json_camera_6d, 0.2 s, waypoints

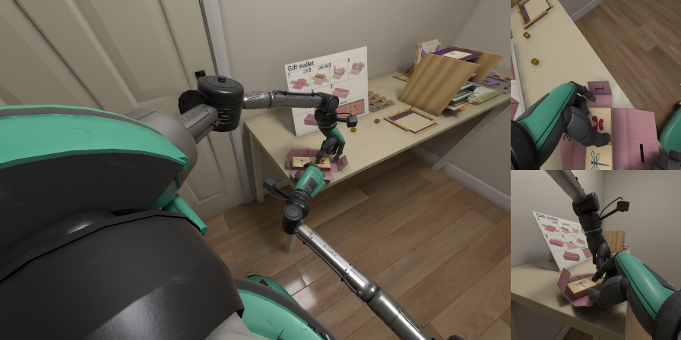R 166 -2 597, 6 -24 97, 71 -68 -21, 6, tips 15 32 124, 16 62 125, 6 44 75, -9 40 66, -22 39 60. L 271 -37 648, -20 85 48, -89 4 -45, 49, tips 15 -3 124, 15 -91 125, 7 -43 74, -10 -41 66, -22 -39 59. Base. Head 45 45. Camera 515, -7 -65 -75
{"right": {"position": [0.166, -0.002, 0.597], "rotation": [-0.706, -0.696, -0.134, 0.706, -0.675, -0.212], "gripper": 0.006, "thumb": [0.015, 0.032, 0.124], "index": [0.016, 0.062, 0.125], "middle": [0.006, 0.044, 0.075], "ring": [-0.009, 0.040, 0.066], "little": [-0.022, 0.039, 0.060]}, "left": {"position": [0.271, -0.037, 0.648], "rotation": [0.404, 0.519, -0.753, -0.892, 0.040, -0.450], "gripper": 0.049, "thumb": [0.015, -0.003, 0.124], "index": [0.015, -0.091, 0.125], "middle": [0.007, -0.043, 0.074], "ring": [-0.010, -0.041, 0.066], "little": [-0.022, -0.039, 0.059]}, "base": [0.000, 0.000, 0.000], "head": [0.780, 0.782]}

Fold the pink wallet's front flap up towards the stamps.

{"right": {"position": [0.169, 0.008, 0.621], "rotation": [-0.705, -0.696, -0.137, 0.707, -0.675, -0.211], "gripper": 0.007, "thumb": [0.015, 0.031, 0.125], "index": [0.015, 0.062, 0.126], "middle": [0.006, 0.044, 0.075], "ring": [-0.009, 0.040, 0.067], "little": [-0.021, 0.039, 0.060]}, "left": {"position": [0.269, -0.031, 0.651], "rotation": [0.403, 0.519, -0.754, -0.888, 0.022, -0.460], "gripper": 0.049, "thumb": [0.015, -0.003, 0.124], "index": [0.016, -0.090, 0.126], "middle": [0.007, -0.043, 0.074], "ring": [-0.010, -0.041, 0.065], "little": [-0.021, -0.039, 0.058]}, "base": [0.000, 0.000, 0.000], "head": [0.778, 0.781]}
